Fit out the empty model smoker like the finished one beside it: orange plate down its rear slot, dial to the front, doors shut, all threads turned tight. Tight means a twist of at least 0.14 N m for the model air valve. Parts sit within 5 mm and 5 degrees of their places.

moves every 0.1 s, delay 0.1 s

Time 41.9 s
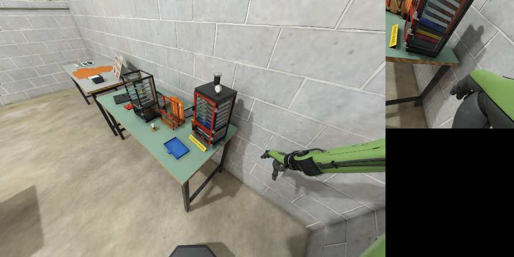C542 R591644337500600500497500600096t515488623i521606624m504606625r487607622e611535276 E499542

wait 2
Ri501500500r500489501
Ri502500500m501500500r500458494
Ri502500500m502500500r502437467
Rm502500500r503450448
Rr502479458
Rr501497480
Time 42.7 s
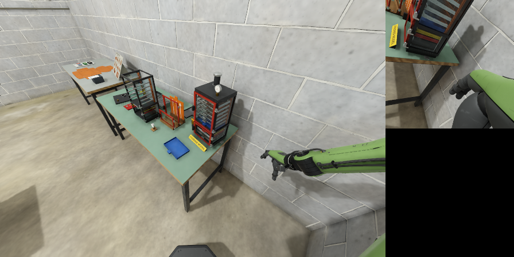C542 R591644337500600500497500600096t515488623i523605624m506606625r489543590e611535276 E499542

Rr500499493
Rr500500495
E490500
E466501
E432502
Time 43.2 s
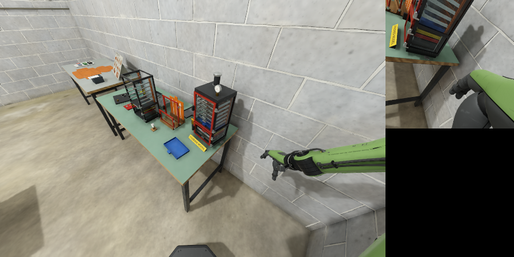C542 R591644337500600500497500600096t515488623i523606624m506606625r490540567e611535277 E498542

E399504
E376505
E369505
E380504
E408503
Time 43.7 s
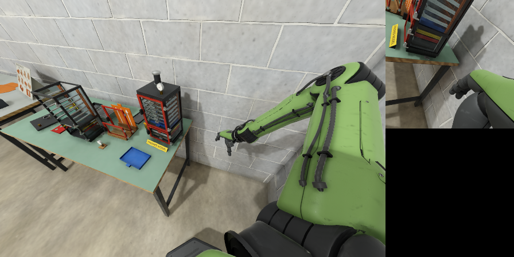C543 R530644368500600500451500587096t515488623i523606624m506606625r490540566e576534324 E471543

E444502
hold
hold
hold
hold
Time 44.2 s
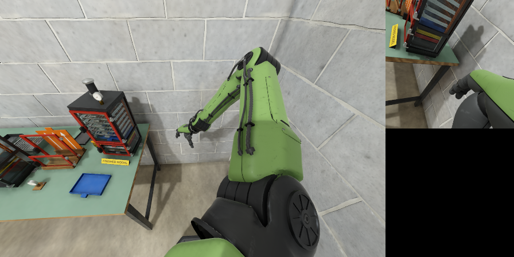C544 R484643372500600500426500567096t515488623i523606624m506606625r490540566e542534344 E452544

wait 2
R498492508503500501500t500505501i500491501m500494500
R496483518507501503500t500512501i500485501m500488500
R495473528510501505500t500512501i501487500m500488500
R496467534512502506500t500513500i501489500m500488500
R497462537514502506500t500512500i500488500m500488500
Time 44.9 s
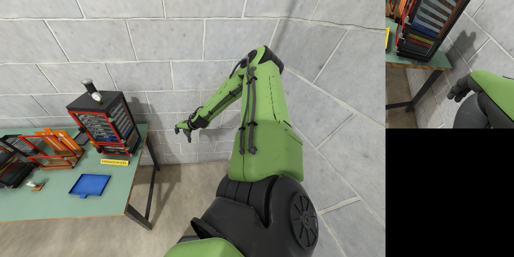C544 R483638378496600508426492567080t515498624i523591625m506596625r490540566e545533343 E452544

R498460537515503506500t500513500i500487500m500488500
R500458535515503506500t500512500i500488500m500488500
R502457534514503506500t500511500i500488500m500488500
R504456533514504506500t500510500i500490500m500488500
R506456532514505506500t500509500i500495500m500490500
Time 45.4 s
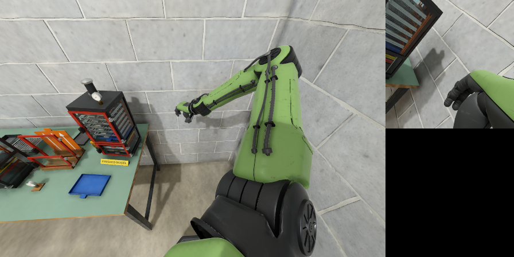C544 R482617398487594532432468566043t515517624i524573625m506577625r490540566e555533339 E452544

R508455530514505506500t500504500i500497500m500495500
R510454529514505505500t500503500m500497500
R512454528514506505500
R514454526513507506500t500508498i499495499m500495498r500500498
R516454524513507506500t500502500i500499500m500498500r500500499
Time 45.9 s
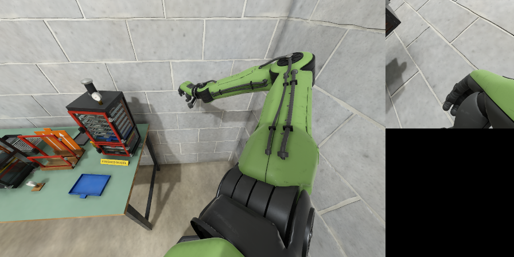C544 R486593415483582555441446561027t515525624i524566625m506567625r490540566e563535336 E452544

R519454524513507506500i500501500m500501500
R521454522512508506500t500498501r500500501
R523454521512509506500
R524455519512509506500
R526456518511510506500
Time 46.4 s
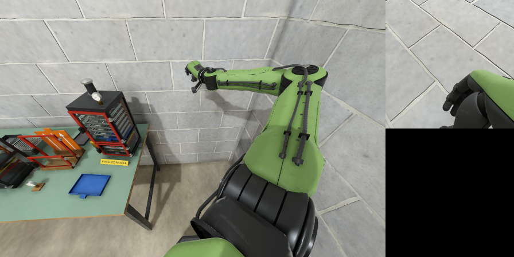C544 R495569427484566573456429555025t515527624i524566625m506566625r490540566e570542333 E452544

R528458516510510506500
R528460514509510506500
R524468511507508506500
R518477507505506504500
R510488503503504502500
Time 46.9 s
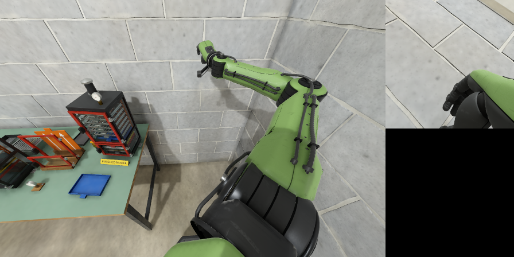C544 R509548436490552585473417548025t515527625i524566625m506567625r490540566e573550332 E452544

hold
hold
hold
hold
hold
